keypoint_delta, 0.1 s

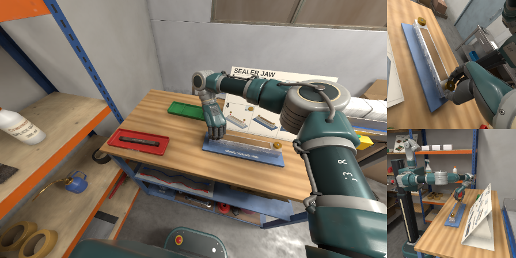R 97 436 366, 0 100 0, 42 0 -91, 24, tips 16 28 123, 21 67 125, 4 68 125, -13 65 121, -28 67 109. Base. Camera 520, 0 75 66, 100 0 0

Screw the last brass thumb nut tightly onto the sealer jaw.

R500500500502501505499501494t500496500i500502501m500496501r500499500l500498500 B500500500
